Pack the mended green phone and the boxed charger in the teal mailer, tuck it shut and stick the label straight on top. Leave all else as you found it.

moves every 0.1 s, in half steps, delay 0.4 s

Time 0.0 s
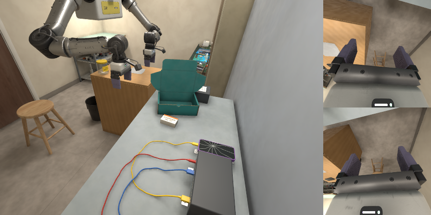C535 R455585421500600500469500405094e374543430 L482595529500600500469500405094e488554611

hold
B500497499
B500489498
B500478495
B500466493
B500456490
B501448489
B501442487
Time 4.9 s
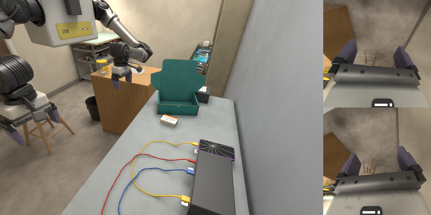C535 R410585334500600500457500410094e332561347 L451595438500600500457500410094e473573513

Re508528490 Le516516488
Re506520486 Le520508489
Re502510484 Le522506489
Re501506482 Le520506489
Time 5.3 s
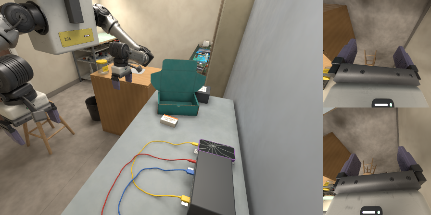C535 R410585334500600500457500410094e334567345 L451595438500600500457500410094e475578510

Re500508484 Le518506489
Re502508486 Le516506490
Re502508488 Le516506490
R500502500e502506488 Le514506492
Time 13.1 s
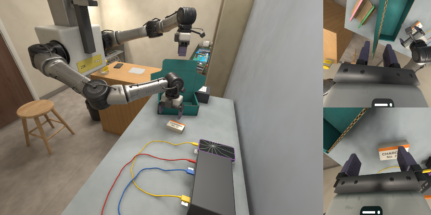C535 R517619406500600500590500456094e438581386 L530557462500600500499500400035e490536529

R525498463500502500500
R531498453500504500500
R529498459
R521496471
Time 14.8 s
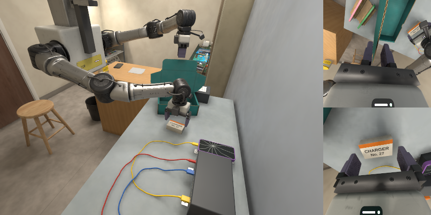C535 R524625395500600500589500455094e443579394 L530563461500600500500500400016e491539530

L500508500
hold
hold
R500500500500500500488 L502498500500500500484
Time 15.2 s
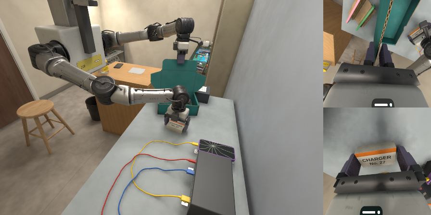C535 R524630395500600500589500455094e443581395 L529568462500600500500500400016e492543531

hold
L500500500
hold
hold
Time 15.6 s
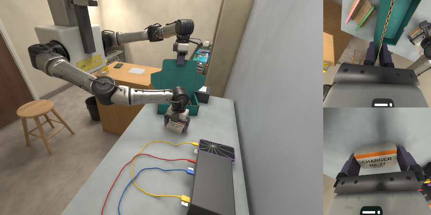C535 R524631395500600500589500455094e443582395 L530569462500600500500500400016e492543531

hold
hold
hold
R500486500500502500500 L502498496500510500500
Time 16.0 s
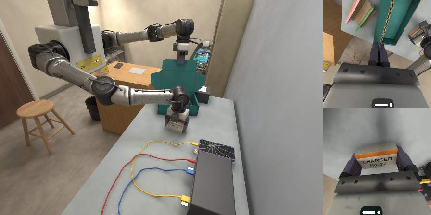C535 R524631395500600500589500455084e443582395 L530569462500600500500500400002e492543531

R496470500500508500500 L504498488500522500500
R486450500500522500500 L507498476500540500500
R470440499500540500500 L509498466500556500500
R452440501500558500500e462498435 L509498458500566500500
R436448502500570500500 L509498454500568500500
R426456502500576500500 L507500454500566500500
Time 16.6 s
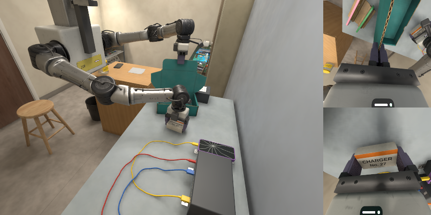C535 R523625395500600500586500448084e441580392 L531569459500600500484500401002e492543528

R422460504502578500500e446506434 L505500456500558500500
R420460504502578500500e448480432 L503500466500542500500
R420462504502578502500e446458432 L503498480500526500500
R420462504502580502500e446456438 L502500492498512500500
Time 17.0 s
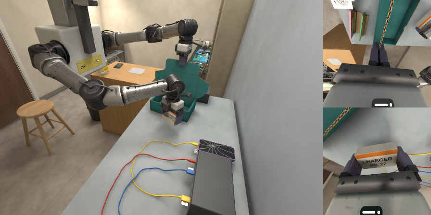C535 R511614396501600499552499415084e432582378 L533569450500600500440500420002e488542516

R422462504502578502500e446462446
R424464506502574500500e451460455 L500500502500500500500
R430464504500570500500e453462461
R446472500500554502500e465476473
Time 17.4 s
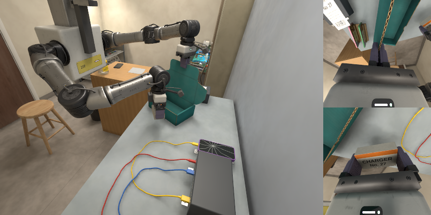C535 R494605396501600500497500400084e420575364 L533568445500600500424500435002e486542509

R464480501502536502500
R484490502502518502500
R496496502
hold
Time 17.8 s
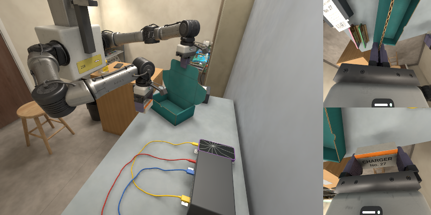C535 R481599397501600499454500411084e411569356 L533568445500600500424500435002e486542509

R500500500500500500500
hold
R502500500 L502500500
R506500504 L504500506 B500499498
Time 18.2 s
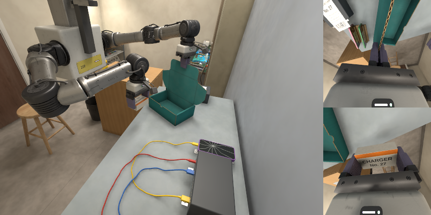C535 R477597397500600500443500418084e410568355 L533568445500600500424500435002e486542509

R510500512500498500500 L506500516500498500500 B500498495
R515500520500496500500 L507500526500496500500 B500497491
R519500527500494500500 L511500536500494500500e513496542 B500496488
R523498533500494500500 L513500544500494500500 B500495485
R527498539500492500500 L514498552500494500500 B500494482
R531500543500492500500 L516500559500492500500 B501494480
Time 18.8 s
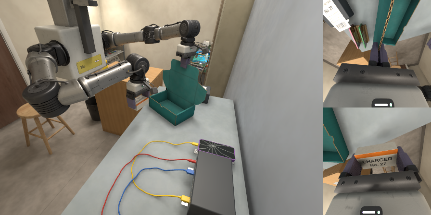C535 R478597398500600500444500417084e410568356 L533569446500600500424500435002e487542510

R531500545500492500500 L516500563500490500500 B501493479
R533500547500492498500 L518500565500490500500 B500493478
R531500549500490498500 L516500565500492500500 B501492477
R529500547500490500500 L514500564500492502500e512500562 B501493478
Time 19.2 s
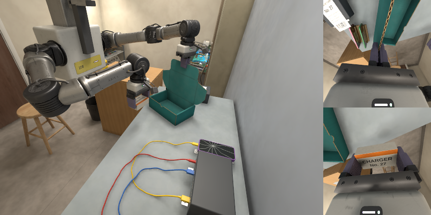C535 R478597398500600500444500417084e410568356 L533568446500600500424500435002e491542513

R531498543500492500500 L516498561500492502500e510498558 B501493480
R527500541500494500500 L514498556500492500500 B501494481
R523500539500494500500 L513500548500494500500 B501495483
R519498531500494500500 L509500538500494500500 B501496486
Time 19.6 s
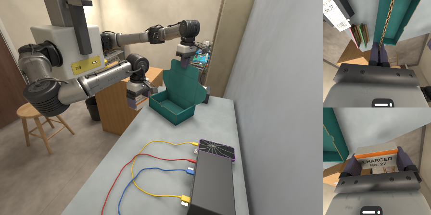C535 R478597398500600500444500417084e409568357 L533569446500600500424500435002e496543515

R515498520 L507500528 B501497490
R512500514500496500500 L505500520500498500500 B500497493
hold
hold
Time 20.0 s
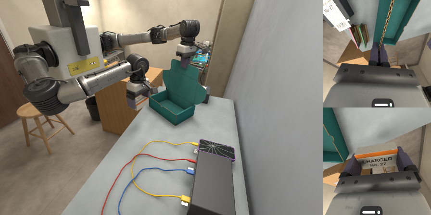C535 R478597398500600500444500417084e408568359 L533569446500600500424500435002e498544516

hold
L502498500
hold
hold
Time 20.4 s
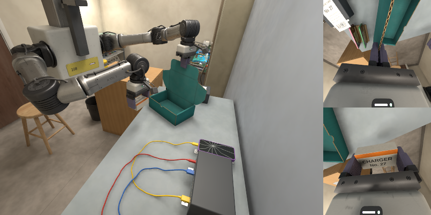C535 R477597397500600500444500417084e408568359 L533569445500600500424500435002e499544516

hold
hold
L500500492500508500500
L501500482500520500500
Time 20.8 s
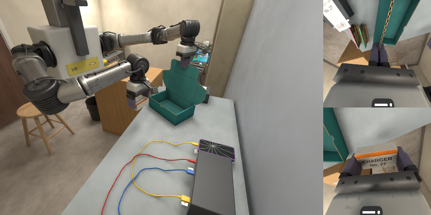C535 R478597397500600500444500417084e408568359 L533569446500600500424500435002e499544516

L499500466500536500500
L497498454500550500500
L496498448500560500500
L492500446500564500500
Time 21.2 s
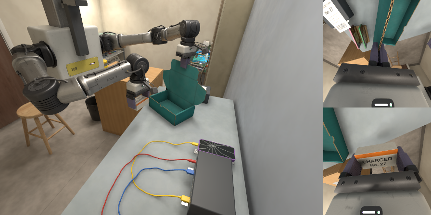C535 R478597397500600500444500417084e408568359 L533569444500600500420500441002e498544515

L488500444500564500500
L484500443500564500500
L482500445500564500500e477490449
L478500447500564500500
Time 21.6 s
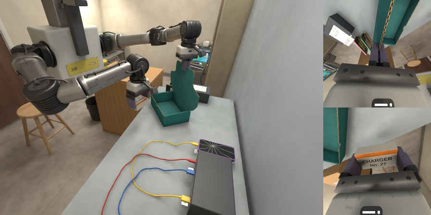C535 R478597397500600500444500417084e408568359 L532568433500600500402500478002e496544503

L475500451500562500500
L473502457500558500500
L479502469500544500500
L487502482500528500524
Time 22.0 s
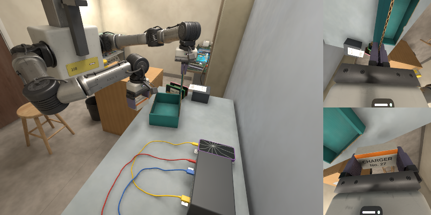C535 R478597397500600500444500417084e408568359 L528568422500600500403500525002e491542492

L494502492
hold
L500500500500500500500
hold
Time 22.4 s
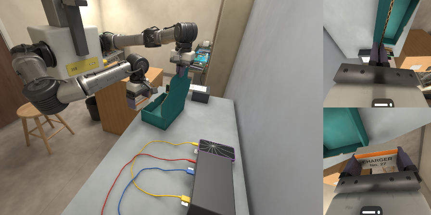C535 R478597397500600500444500417084e408568359 L524569414500600500417500556002e488543486

hold
hold
hold
L500488500
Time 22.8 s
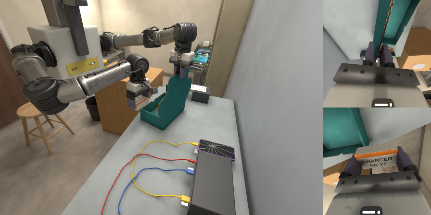C535 R478597397500600500444500417084e408568359 L523569414500600500417500556026e488543485

L500474500
L498454504500498500500
L496444512500494500503
L489454534500480500500
L482478558500466500505e532482583
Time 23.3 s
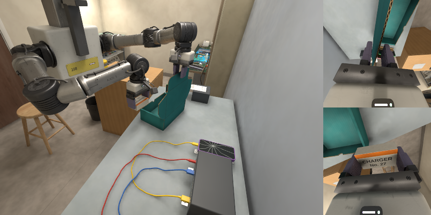C535 R478597397500600500444500417084e408568359 L524566414500600500417500556026e488541485

L478508583500454500500e542482619
L473534599500444500507e544498633
L477556603500438502500e538522629
L481564599500438502500e529534619
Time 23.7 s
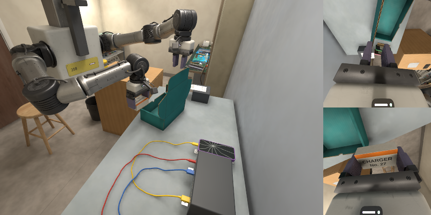C535 R478597397500600500444500417084e408568359 L521558423500600500409501541029e490536492

L491570596500438502500e519536611
L499574594500438502504
L511582588500438502500
L520584581500440502500
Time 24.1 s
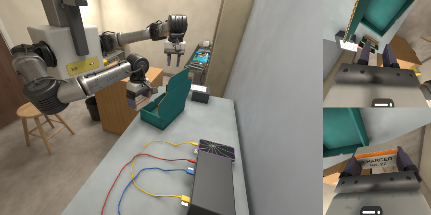C535 R478597397500600500444500417084e408568359 L517567442501600500400501504033e498539519

L530588573500440502500
L536588567502440500503
L538584563502442500500e495534548
L536576557500446500500e493526544
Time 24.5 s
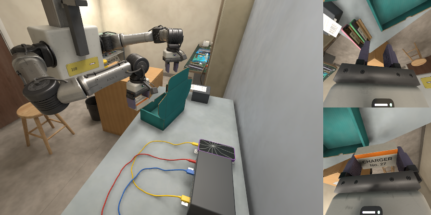C535 R478597397500600500444500417084e408568359 L518584460500600499409500459037e499548539

L529556543500460500500
L519536529500476500500
L510514512500488500500
hold
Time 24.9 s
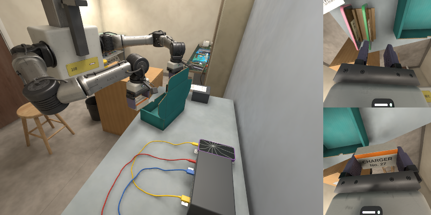C535 R478597397500600500444500417084e408568359 L526601474500600500434500425040e498555550

L500500500
hold
L500502500500500500494
L500508500
